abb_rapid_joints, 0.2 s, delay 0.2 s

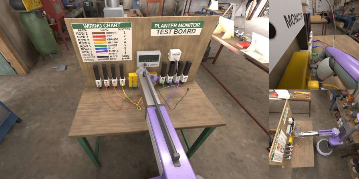R joints 4 85 298 -46 -71 135, 909 -195 984, 59 -19 -78, -41 -91 -9, 0, tips 8 38 121, 16 65 123, 7 32 69, -8 29 64, -17 31 56. Torso joints 705. Base. Camera 39 155 1692, 72 -14 -67, -19 -98 0
MoveAbsJ [3.8,85.4,297.7,-46.2,-70.7,135.2], vmax, fine, tool0;
g_MoveTo 0.0;
Set_thumb [8.4,38.3,120.5];
Set_index [16.0,64.7,122.6];
Set_middle [7.0,32.0,69.3];
Set_ring [-7.6,29.2,63.6];
Set_little [-17.1,31.1,55.6];
Set_torso [705.4];
Set_base [0.0,0.0,0.0];

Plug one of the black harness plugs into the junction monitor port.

MoveAbsJ [3.7,86.3,265.4,-45.9,-71.4,134.5], vmax, fine, tool0;
g_MoveTo 11.6;
Set_thumb [13.2,24.2,121.0];
Set_index [14.9,73.8,122.7];
Set_middle [7.0,33.0,75.8];
Set_ring [-8.2,29.5,70.4];
Set_little [-17.2,31.1,63.7];
